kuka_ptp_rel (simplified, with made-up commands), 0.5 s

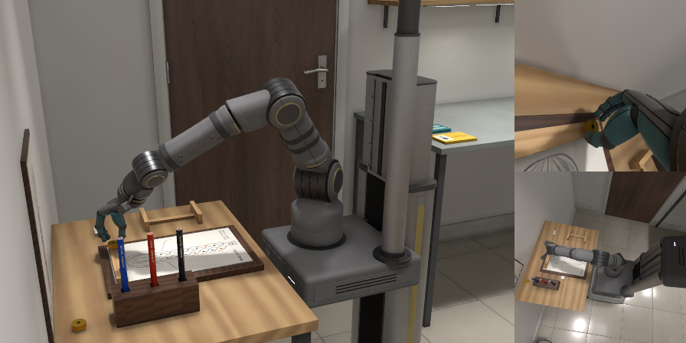R joints -41 30 -46 101 -18 33 65, 556 -49 54, 3 -4 -100, 67 -74 5, 28, tips 13 20 104, 18 60 105, 4 61 105. Torso joints 429. Base. Camera 639 1172 613, -32 -89 -32, -94 34 -1

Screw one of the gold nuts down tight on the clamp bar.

PTP_REL {A1 53.58, A2 -7.31, A3 50.10, A4 2.98, A5 33.73, A6 -9.17, A7 -77.12}
GRIP(29.6)
SET_thumb({thumb_x -0.7, thumb_y -5.3, thumb_z 1.7})
SET_index({index_x 0.0, index_y 2.5, index_z 0.7})
